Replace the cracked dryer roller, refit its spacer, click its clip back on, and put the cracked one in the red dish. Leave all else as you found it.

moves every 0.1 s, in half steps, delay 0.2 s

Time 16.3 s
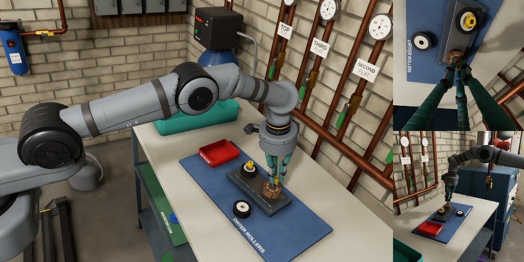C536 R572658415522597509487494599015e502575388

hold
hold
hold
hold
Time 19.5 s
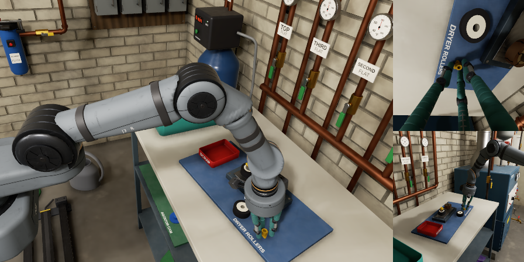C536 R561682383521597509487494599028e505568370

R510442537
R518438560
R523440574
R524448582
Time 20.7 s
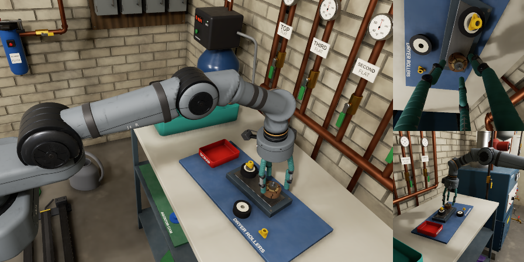C536 R571667415520598508488494599068e503577388

R501508501
hold
hold
R499500499500500500460
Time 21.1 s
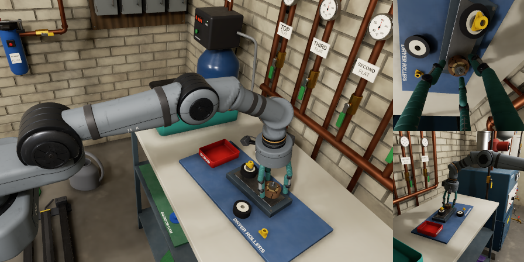C536 R571670415521597509487494599068e504581388

R499500499500500500460
R500500500500500500460
R500500500500500500460
R500500500500500500490
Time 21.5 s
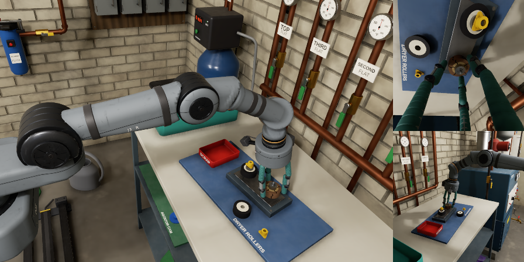C536 R571670415521597509487494599057e504580388

R500500500500500500490
R500500500500500500490
hold
R500494500
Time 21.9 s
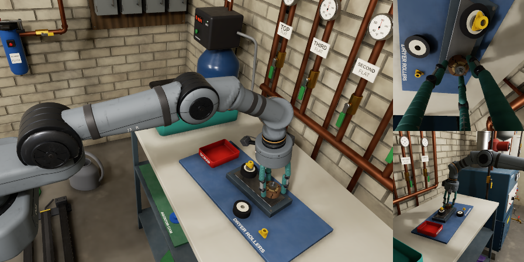C536 R571670415521597509487494599056e504580388

R500480500
R500462500
R500448500
R500448500
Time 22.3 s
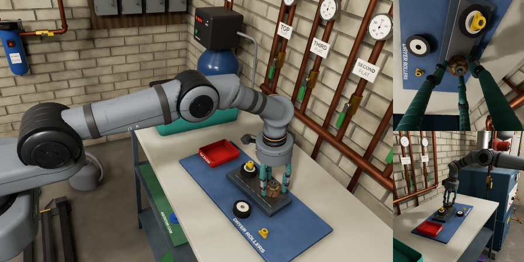C536 R571668415521597509487494599056e503579388

R500460500
R500476500
hold
hold
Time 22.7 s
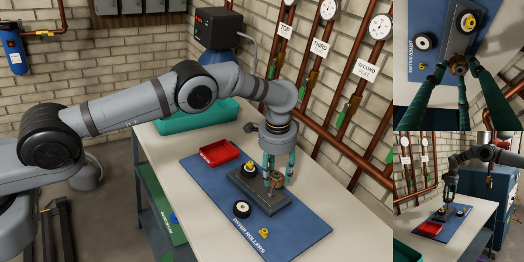C536 R571658415521597509487494599056e502573387

hold
R486494505
R464490509
R436502516
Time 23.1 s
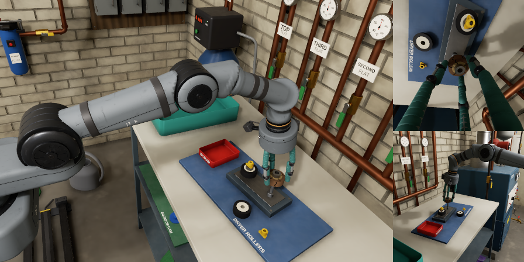C536 R571658415521597509487494599056e502573387

R413522521
R402540523
R400550522
R404556521
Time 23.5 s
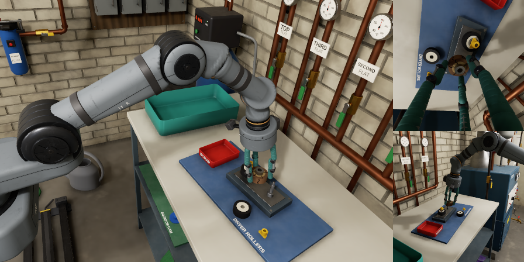C536 R556660419522597510487493599056e495560391

R413560521
R434560515
R457556510499500501500
R479540503
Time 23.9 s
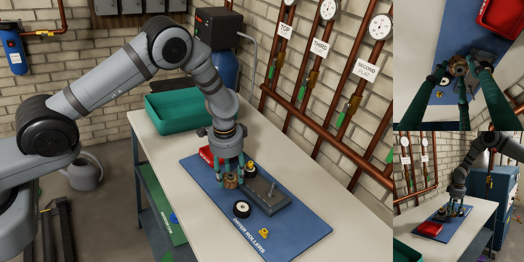C536 R536672424521597509487493599056e488555398

R494524500
R499510499
hold
hold
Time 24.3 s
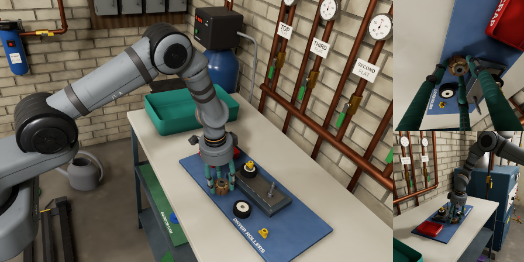C536 R532680425521597509487494599056e488560402

hold
hold
R501500501
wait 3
R501500499500500500510
hold
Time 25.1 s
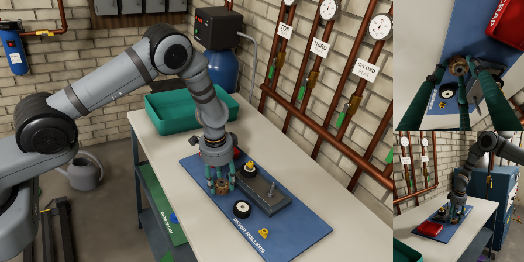C536 R532680425521597509487494599056e488560402

hold
hold
hold
hold
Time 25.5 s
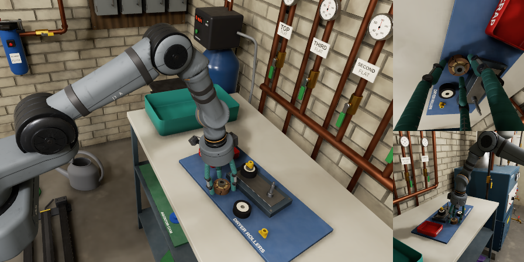C536 R533680425521597509487494599066e488560402

R499490501
R499474501
R506466492500500500512
R515470475
R529476451
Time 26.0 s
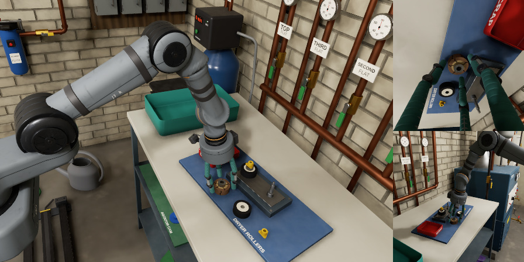C536 R533678425521597509487494599066e487558402

R544480429
R549486421
R546492427500500503500
R535498443
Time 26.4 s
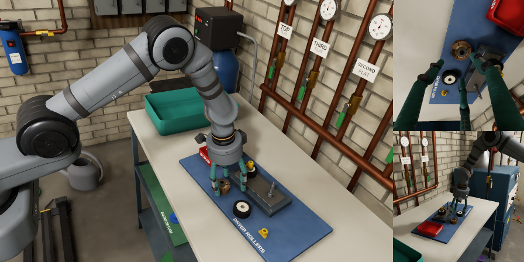C536 R539672415521597509487494599078e490554393

R524504464
R513506482
R504504493
hold
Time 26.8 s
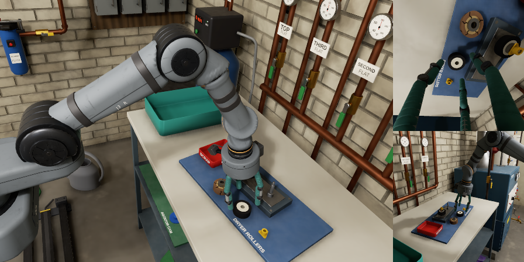C536 R547671402520598509487494599078e495555384

hold
hold
R503522503500500500490
R505542506
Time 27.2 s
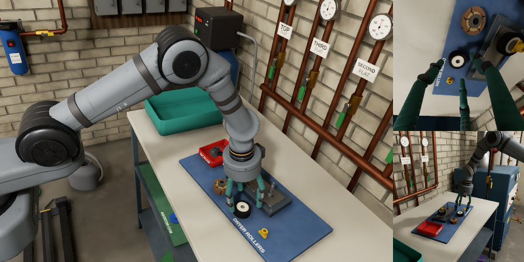C536 R547672402520598508487494599078e496555383

R504542504
R503530503
R500514500
hold
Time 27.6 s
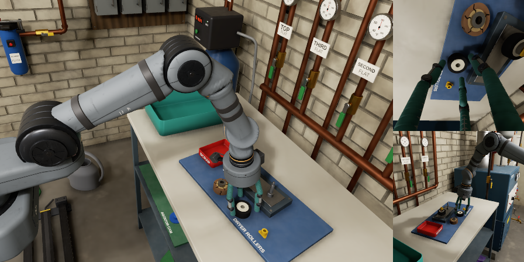C536 R548679402519598508487494599068e499562384

R500500500
R500500500500500500460
R500500500500500500460
R500500500500500500460
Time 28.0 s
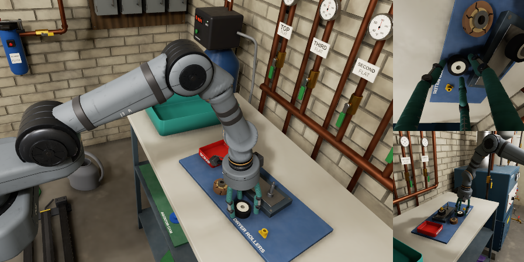C536 R548680402520598508487494599068e499562384

R500500500500500500460
R500500500501500499460
R500500500500500500490
R500500500500500500490
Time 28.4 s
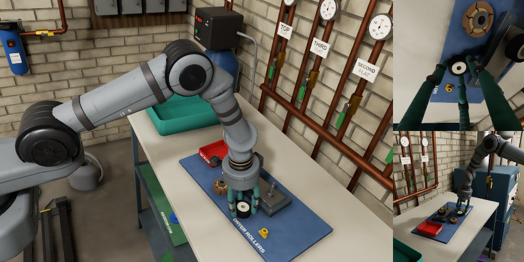C536 R548680402520598509487494599054e499562384

R500500500500500500490
R500498500
R500488500
R500478500
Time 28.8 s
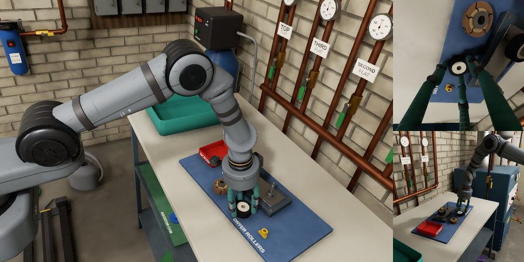C536 R548680402520598509487494599054e499562384

R500474500
R500478500
R500486500
hold
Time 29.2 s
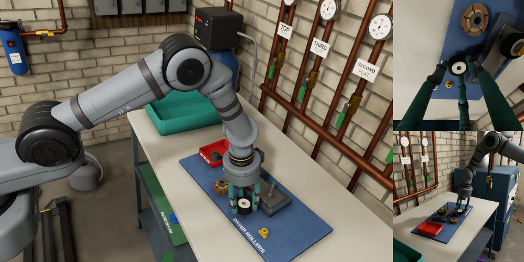C536 R548676402520598509487494599054e498559384

hold
hold
R508480503
R521458511
R540438523
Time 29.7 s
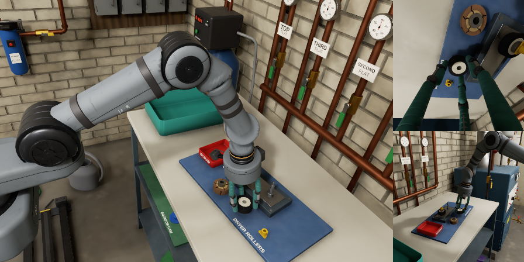C536 R548675402520598509487494599054e497558384

R560430535
R574436541
R575448539
R565474535
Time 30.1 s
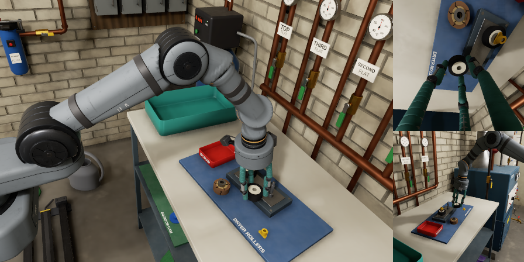C536 R556662407520598508487494599054e496557384

R551500529
R530524518
R514534509
R504532504
